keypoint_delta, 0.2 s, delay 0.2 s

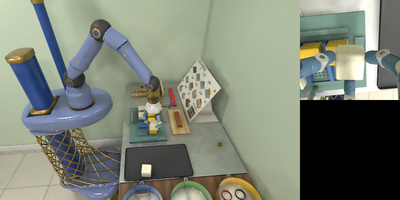R 8 696 712, 3 100 -3, -52 -1 -85, 46, tips 0 -32 146, 27 16 146, -26 14 146. Base. Camera 817, -1 60 80, 100 2 0

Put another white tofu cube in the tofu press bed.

R437493566488500491509501513t500503499i497497499m504498500 B500500500
